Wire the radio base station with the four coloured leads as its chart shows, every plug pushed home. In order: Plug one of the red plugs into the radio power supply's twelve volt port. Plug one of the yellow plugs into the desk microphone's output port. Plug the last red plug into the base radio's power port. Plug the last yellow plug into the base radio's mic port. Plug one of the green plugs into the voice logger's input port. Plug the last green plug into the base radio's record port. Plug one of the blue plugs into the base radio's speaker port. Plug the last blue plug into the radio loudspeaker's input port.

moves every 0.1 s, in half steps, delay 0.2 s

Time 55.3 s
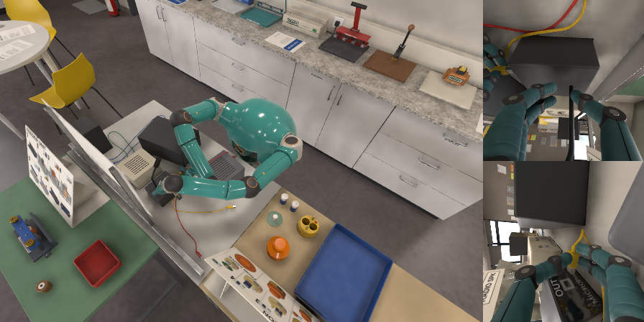C554 R430752419429543556546588490005t500504638i512525646m488527646e440682437 L415740388452579538438500422020t500519646i512482646m488482646e514713374

R484500482489502501500 L500520500
R487500485 Li500500501
R491502488 Li500499502
R492502491
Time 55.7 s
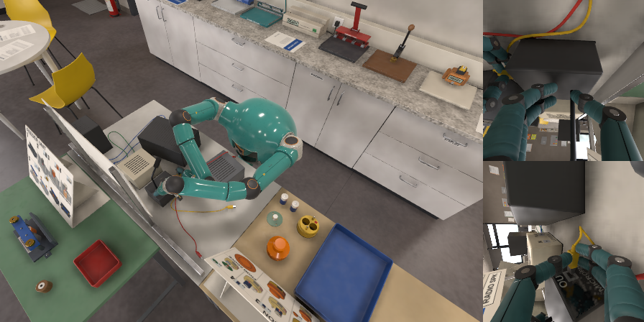C554 R427752415429546553544588482005t500504638i512525646m488527646e439682438 L415742388452578539438500422020t500519646i512484645m488482646e515714374

R492500491 Li500498503
Li500497503
L498518496
L498518496
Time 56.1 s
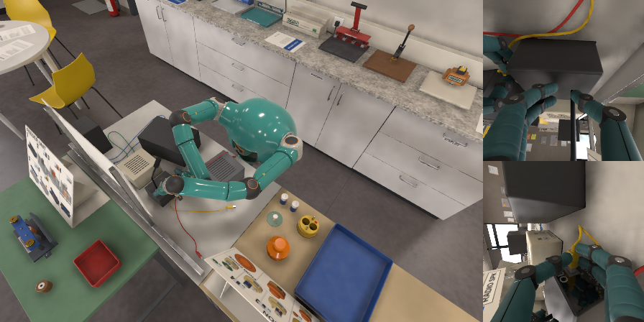C554 R426752414429546554544588482005t500504638i512525646m488527646e438683437 L415742388452579539438500422019t500519646i512484645m488482646e515714374

Li500496503
Li500495503
R495500493
R493500489
R491502488 Li500494503
R491502488
R490500487t500511492 Li500493503
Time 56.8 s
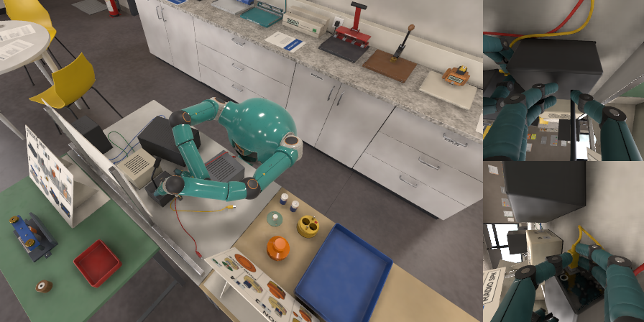C554 R426752413429546554544588483005t500504638i512525646m488527646e438683437 L415741388452579539438500422019t500519646i512484646m488482646e515714374

R488500486t500513491
Rt500513490 Li500492503
Rt500514490
Rt500514489i500487497
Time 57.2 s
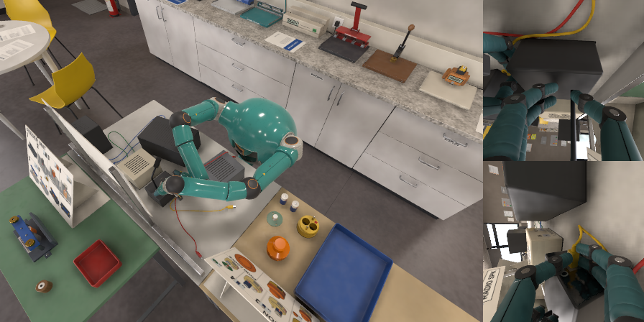C554 R425752412430546554545588483005t500505638i512526646m488528646e438684437 L415741388452579539438500422019t500519646i512484646m488482646e515714374

Li500491503
hold
R493502492
Li500490504
R492502491
R493502492
R497502495
R498502499 Li500489504
R500502500 Li500489503
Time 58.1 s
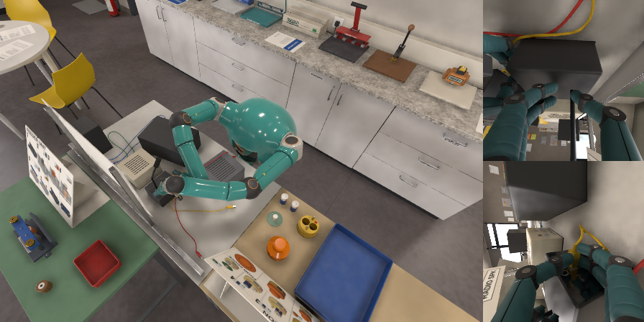C554 R425752412429546554544588483005t500506637i512527646m488528646e438684437 L415741388451578539438500422020t500519646i512483646m488482646e515714374

R502502501
R502502501 Li500489503
hold
hold
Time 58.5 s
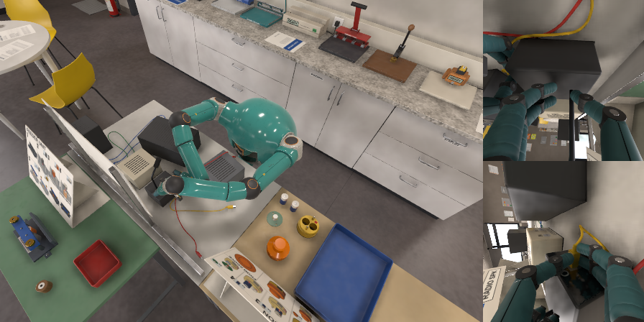C554 R425752412429546553544588482004t500506637i512527647m488528646e438683437 L415741388452578539438500422020t500519646i512482646m488482646e515714374

Rt500473508i500498500m500496500 L501500498
R502502501t500451508i500504500m500502500 L502478497
Rt500449507i500506500 L511448489499500502500
Rt500477502i500507500m500504500 L524424478i500504499
Rt500501500i500503500m500502500 L542418462499496502500i500508498
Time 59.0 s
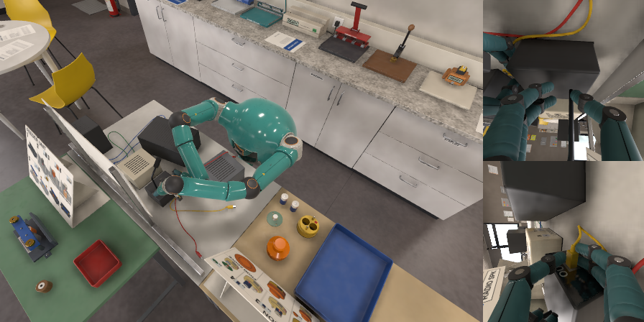C554 R425752412429546553544588482037t500474645i512527647m488528647e438683437 L416738387452579539438500422025t500519646i512474649m488482646e515711374

Rt500509500 L555418452497492500500i500508498
Ri500499500 L565422447494486498500i500505498
Rt500503500 L569426447490482497500
L572430450488478496500
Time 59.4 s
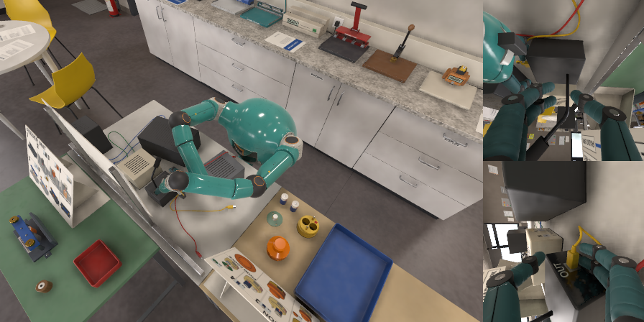C554 R425752412429546553544588482048t500466645i512532647m488531647e438683437 L425721378450579535441498419021t500519646i512480648m488482646e524702369

L577432451487476495500
L581436452487474495500
R504498498 L586442455487474495500
R512492494 L592452460487476495500
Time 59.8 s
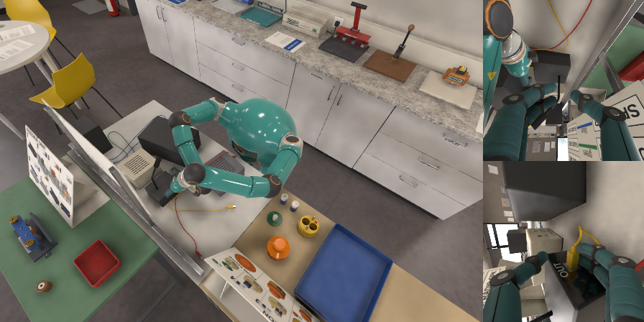C554 R425752412429546553544588482046t500468645i512531647m488531647e438683437 L441706367447583518456492411020t500519646i512482646m488482646e538693365

R520486488 L597458464487478495500
R527478485e529490492 L601462468489478494500
R530470488e527484498 L603466472489478494500
R527458495493500492500e507472513 L607470474488478493500
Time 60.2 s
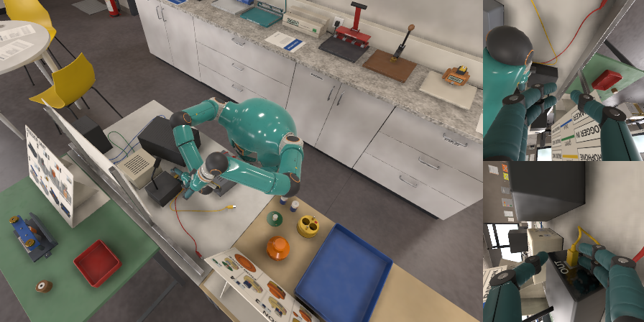C554 R428750410429546554544588482046t500468645i512531647m488531647e442682436 L462696359448586501472484405020t500519646i512482646m488482646e555687363

R520448503486502482500e486458535 L607474477489480491500
R515438517481502472500e468444557 L608480483491482493500
R510432526479498468500e456440575 L611486488491482493500
R508436529476490463500e445444589 L613492492492484494500
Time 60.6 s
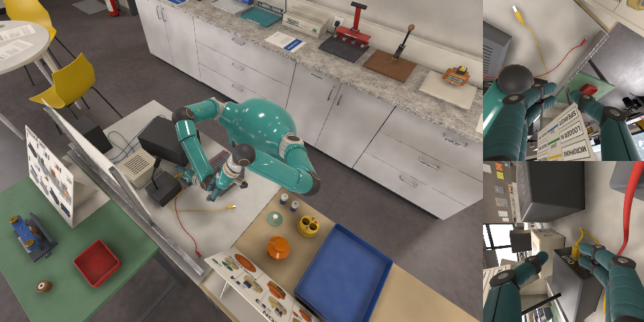C554 R433740410434556550551582476046t500468645i512531647m488531647e440674443 L485690353453587486486477404020t500519646i512482646m488482646e573684364

R506446528471482459500 L614498498492486494500
R505452527472480458500 L612502499492486494500e588506523
R503452528473478456500e426496597 L611502501493486492500
R502452527475476455500e415526589 L613504502495486493500
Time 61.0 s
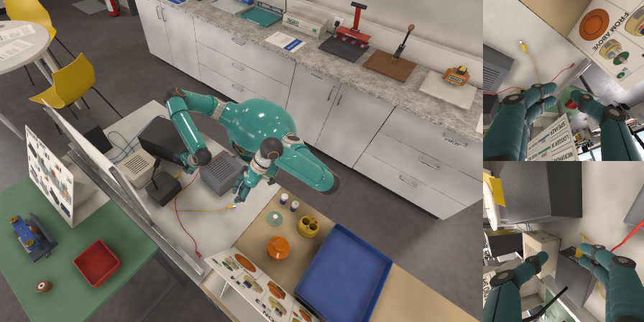C554 R435728415449580532574559468046t500468645i512531647m488531647e427664463 L509689351459588475497471404020t500519646i512482646m488482646e592686367

R500454526477476454500e420540580 L611504501495486493500
R497460523480478457500e437540568 L604504500495486493500
R500468520486480463500e449540552 L596502501495488493500
R500482510493488477500 L583502501495490493500
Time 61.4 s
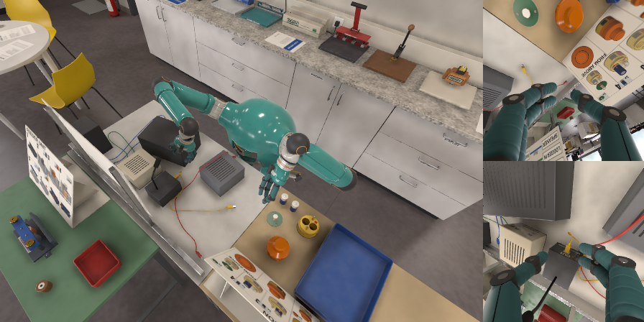C554 R437718420476597508594525475046t500468645i512531647m488531647e411671481 L534689352465588467506467406020t500519646i512482646m488482646e609690374

R500494503 L571502500497492495500
L557504499498494496500
R500500500500500500500 L544502499498494496500
L523500500
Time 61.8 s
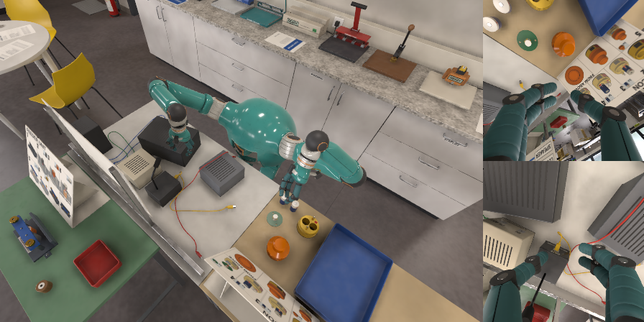C554 R437715422490599502598510482046t500468645i512531647m488531647e407674484 L551690352471588461511463408020t500519646i512482646m488482646e619694379

L506500499
hold
hold
hold
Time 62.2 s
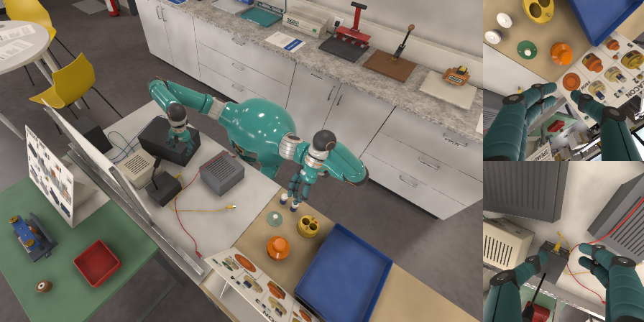C554 R437715422490599502598510482046t500468645i512531647m488531647e407674485 L555690352473588460512462408020t500519646i512482646m488482646e620694380

B499503505
B496509512
B494516521
B491522529
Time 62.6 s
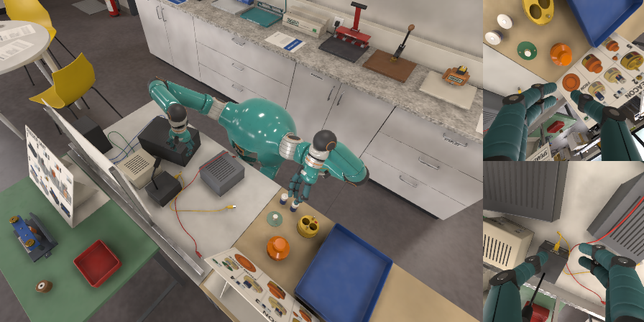C554 R439715421490599502598510483046t500468645i512531647m488531647e409674482 L558690352474588460514462408020t500519646i512482646m488482646e623694381

R504500498 B489527536
B487531541
B486533545
B486534546
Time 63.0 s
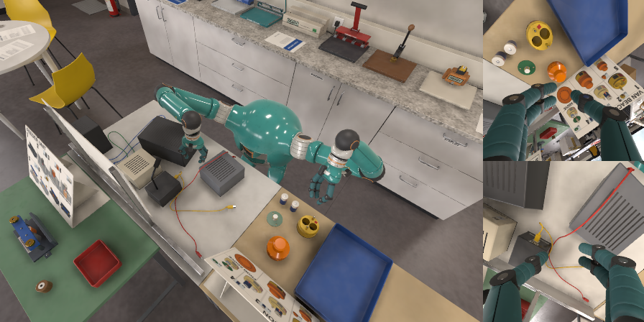C554 R458715409490599501599510493046t500468645i512531647m488531647e422674467 L584690353478588457523462410020t500519646i512482646m488482646e645694389

B486534546
B487533544
B488530540
B490525535
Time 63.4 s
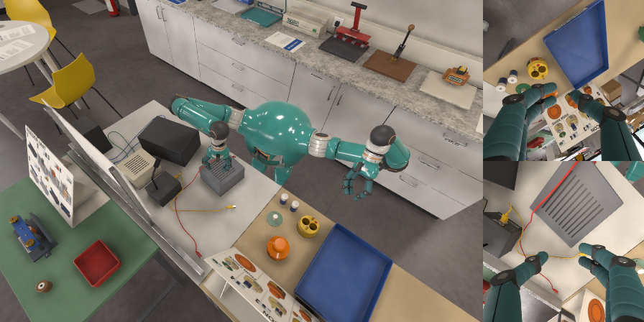C554 R486715397490599499599510507046t500468645i512531647m488531647e441674449 L618690358484588455535462414020t500519646i512482646m488482646e673694402

B491520528
B494515520
B497508511
B500504507
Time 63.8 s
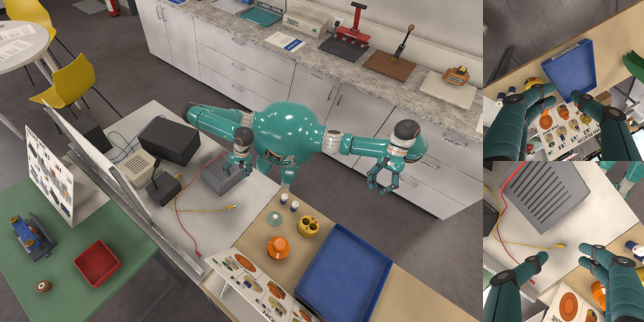C554 R504715391490599498598511515046t500468645i512531647m488531647e455674440 L639690364488588454543462418020t500519646i512482646m488482646e690694413

B503506513
B506514527
B509522541
B511529553
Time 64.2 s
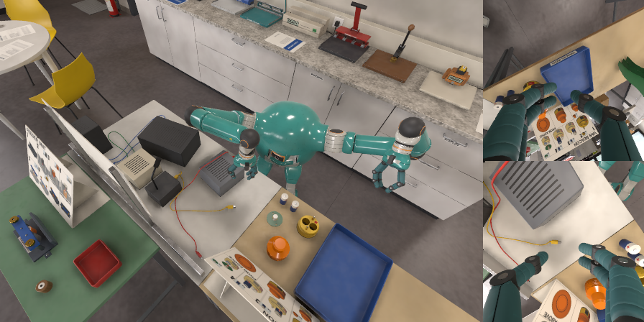C554 R510715387490600498598510520046t500468645i512531647m488531647e460674433 L646690366491588453546462420020t500519646i512482646m488482646e696694416

B512533559
B512534562
B511532559
B510528553
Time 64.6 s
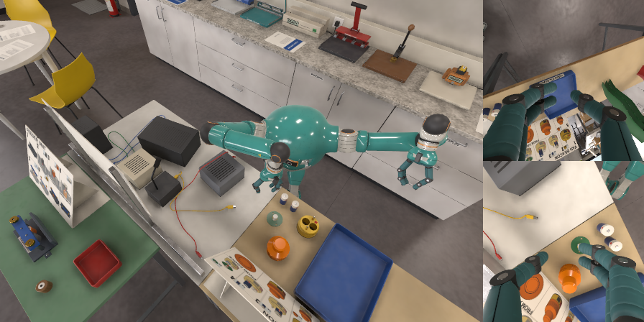C554 R540715370490599496593510536046t500468645i512531647m488531647e482674407 L678690372498588452559462429020t500519646i512482646m488482646e718694431

B508522543
B506515529
B503507513
hold
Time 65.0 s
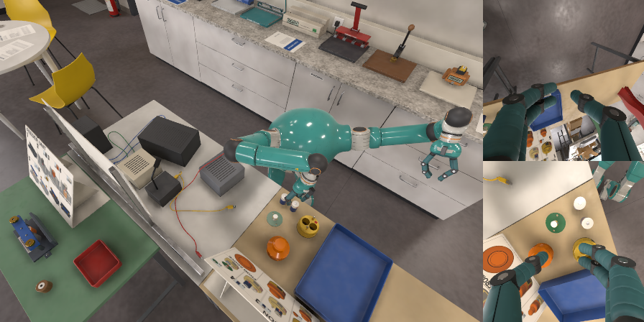C554 R565715361491599495587511548046t500468645i512531647m488531647e502674390 L701691381504588452568463437020t500519646i512482646m488482646e733694445

hold
hold
hold
hold
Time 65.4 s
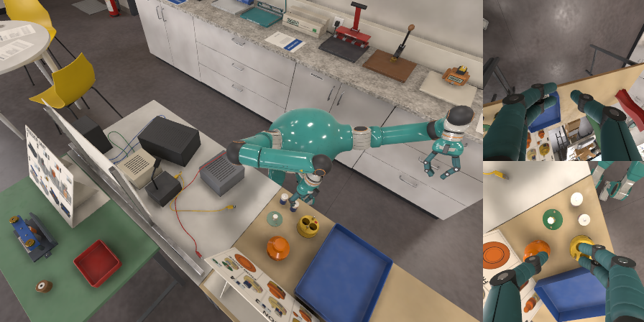C554 R565715361491599495587510548046t500468645i512531647m488531647e502674389 L701690382505588452568462437020t500519646i512482646m488482646e733694445

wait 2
Rt500499500i500501500m500501500
Rt500490503i500510503m500510503
Rt500476504i500525503m500525503
Rt500465501i500531501m500531501
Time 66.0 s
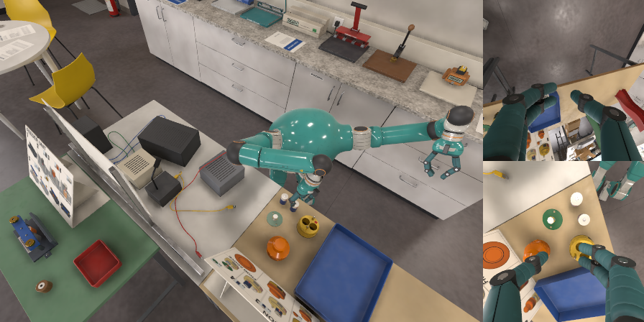C554 R565715360491599495587510548047t500467646i512532647m488532647e503674389 L701690381505588452568462437020t500519646i512482646m488482646e733694445

Rt500471498i500528498m500529498
Ri500519497m500519497
Rt500490497i500512497m500512497
Rt500493498
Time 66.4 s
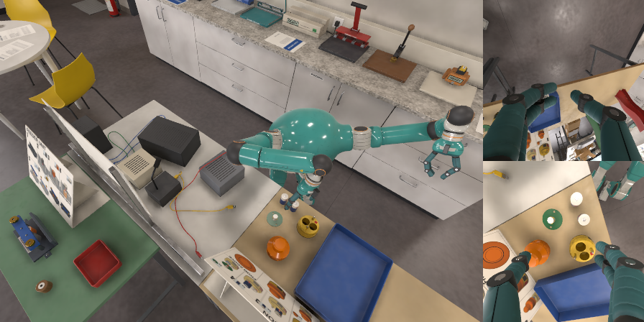C554 R565715360491599495587510548116t500432648i512565649m488566649e503674389 L701690381505588452568462437020t500519646i512482646m488482646e733694445

hold
R496500499t500500499i500501500m500501500
R474502497500496500500t500502500
R448506495501492498500m500499500
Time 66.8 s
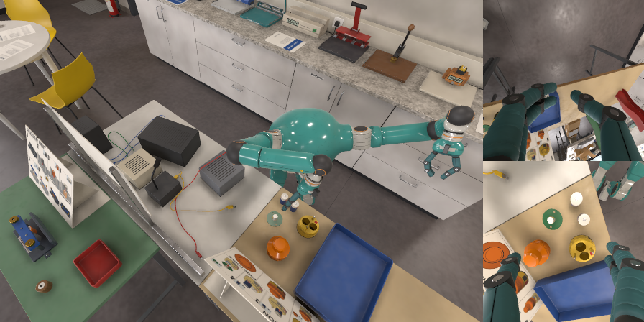C554 R565715360491599495587510548126t500424645i512573646m488573646e502674389 L701690381505588452568462437020t500519646i512482646m488482646e733694445

R421508491502490497500i500499500
R405510489502488497500
R393510487501486498500e430534547
R389510487501484498500
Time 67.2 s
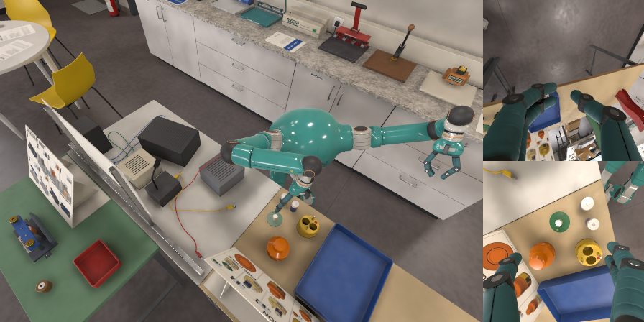C554 R552716359493600496584508553126t500426645i512573647m488573647e491681395 L701690381505588452568462437020t500519646i512482646m488482646e733694445

R386510487501484498500
R384512486501484498500
R386512487501486498500
R390512488502486497500
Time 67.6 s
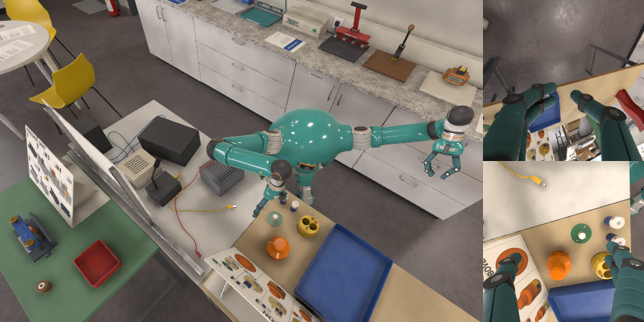C554 R528718356495600496578506563126t500426645i512573647m488573646e477689405 L701690381505588452568462437020t500519646i512482646m488482646e733694445

R393514485503484500500
R396516477503484500500
R397524465501486498500
R402530454501486498500
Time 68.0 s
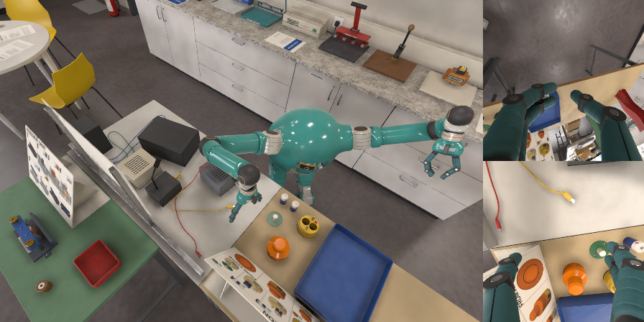C554 R505721353498600498570503571126t500426645i512573647m488573646e471695413 L701690382505588452568462437020t500519646i512482646m488482646e733694445

R412538444502486501500
R424542435502488501500e513496477
R435542437500490500500
R446538442500492500500
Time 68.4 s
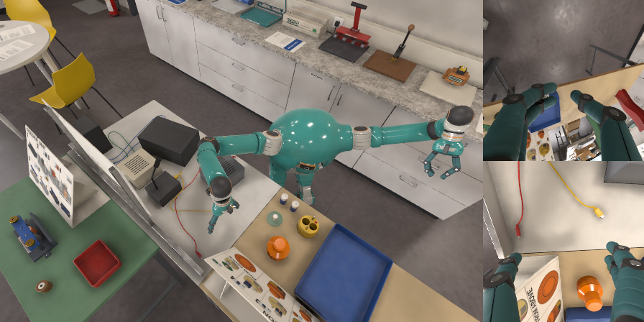C554 R484728343500600500562500578126t500426645i512573646m488573646e471697411 L701690382505588452568462437020t500519646i512482646m488482646e733694445

R457540451
R468538460499498502500
R480536474
R488532486
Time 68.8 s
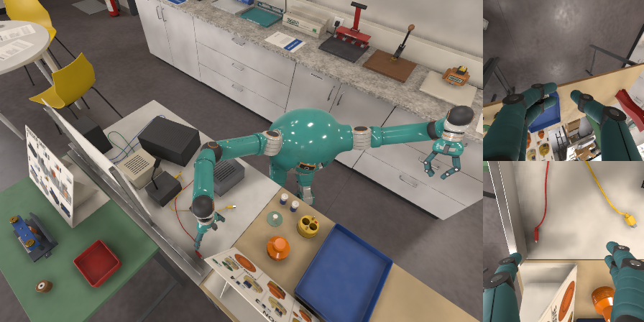C554 R473737332500600501559499581126t500426645i512573646m488573646e475697404 L701690381505588452568462437020t500519646i512482646m488482646e733694445

R497520495
hold
hold
hold
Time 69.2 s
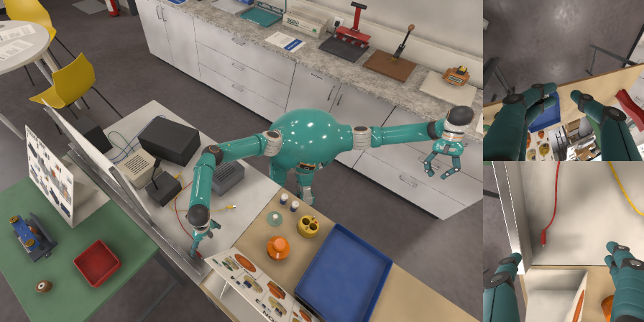C554 R471743329500600500558500581126t500426645i512573646m488573646e475698403 L701690381505588452568462437020t500519646i512482646m488482646e733694445

hold
R498520499500504500500t500506500i500495500m500495500
R497540498500512500500
R497550498500516500500i500495500m500495500
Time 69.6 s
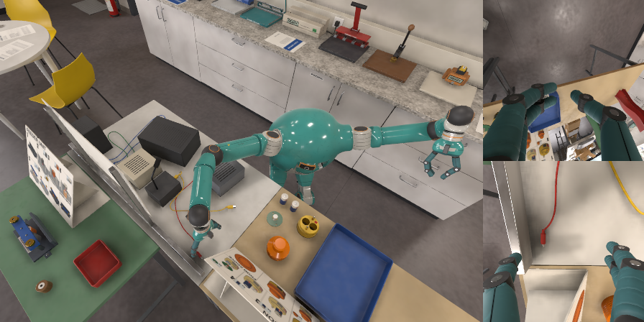C554 R471744329500600500559500580126t500427645i512571647m488571647e475698403 L701690381505588452568462437020t500519646i512482646m488482646e733694445

R498548499498514499500t500503500i500495500m500495500
R498548499498512499500t500503500
R498546499500510500500t500503500i500497500m500497500
R498542499500506500500t500501500
